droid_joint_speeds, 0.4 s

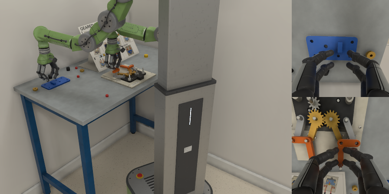R joints -46 16 23 61 137 123 65, 420 158 60, 0 1 -100, -48 88 1, 8, tips 19 -10 146, 18 14 146, -18 13 146, -18 -12 146. L joints 40 29 6 61 140 118 35, 478 531 46, 0 0 -100, -42 91 0, 32, tips 19 24 147, 18 -24 146, -18 -24 146, -18 24 147. Torso joints 830. Base. Camera -1185 742 776, 79 -39 -48, -45 -89 -1

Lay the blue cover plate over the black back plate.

[0.00, 0.03, -0.09, -0.04, 0.08, -0.14, 0.08, 1.00, 0.000, 0.000, 0.000, 0.000, 0.000, 0.000, 0.000, 0.000, 0.000, 0.000, 0.000, 0.000, 0.00, 0.00, 0.00, 0.00, 0.00, 0.00, 0.00, 0.75, 0.000, 0.000, 0.000, 0.000, 0.000, 0.000, 0.000, 0.000, 0.000, 0.000, 0.000, 0.000, 0.000, 0.000, 0.000, 0.000]
